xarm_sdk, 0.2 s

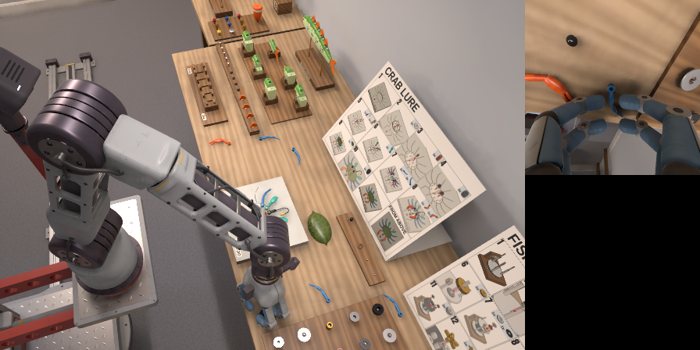R 661 -261 10, -12 -19 -97, 35 -93 14, 17, tips 18 -17 131, 18 16 130, -18 16 131, -18 -16 131. Camera 577 -514 929, 18 55 -82, 95 -30 1
arm.set_servo_cartesian([660.9, -261.5, 10.3, 172.1, 10.3, 19.4])
arm.set_gripper_position(113)
arm.move_thumb(18.3, -16.5, 130.8)
arm.move_index(18.4, 16.3, 130.5)
arm.move_middle(-18.4, 16.0, 131.0)
arm.move_ring(-18.4, -16.0, 131.0)

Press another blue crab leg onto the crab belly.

arm.set_servo_cartesian([660.8, -261.5, 5.2, 172.1, 10.3, 19.4])
arm.set_gripper_position(112)
arm.move_thumb(18.2, -15.9, 130.9)
arm.move_index(18.4, 15.7, 130.9)
arm.move_middle(-18.4, 15.6, 130.9)
arm.move_ring(-18.4, -15.6, 130.9)
